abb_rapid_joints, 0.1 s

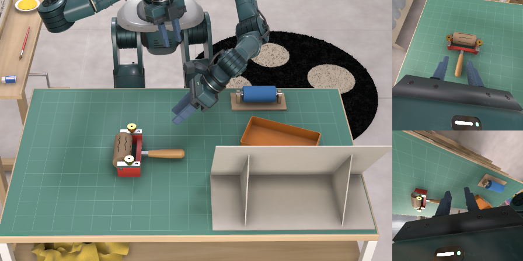R joints 88 20 -72 124 -97 99 73, 339 -1 210, 23 17 -96, -49 87 4, 32. L joints 66 4 -31 55 -111 87 -67, 619 -12 166, 8 -69 -72, -98 7 -18, 42. Torso joints 385. Base. Camera 1909 -136 1344, -72 10 -69, 12 99 2
T_ROB_R: MoveAbsJ [87.9,20.2,-71.6,124.4,-96.8,99.2,72.8], vmax, fine, tool0;
T_ROB_R: g_MoveTo 31.6;
T_ROB_L: MoveAbsJ [65.5,3.9,-31.4,54.6,-110.9,86.7,-67.4], vmax, fine, tool0;
T_ROB_L: g_MoveTo 42.2;
Set_torso [385.1];
Set_base [0.0,0.0,0.0];

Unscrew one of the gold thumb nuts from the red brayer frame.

T_ROB_R: MoveAbsJ [88.0,20.0,-71.7,124.3,-96.8,99.2,72.9], vmax, fine, tool0;
T_ROB_L: MoveAbsJ [65.4,4.0,-31.3,54.8,-110.8,86.7,-67.4], vmax, fine, tool0;
Set_base [4.6,-7.3,-0.5];
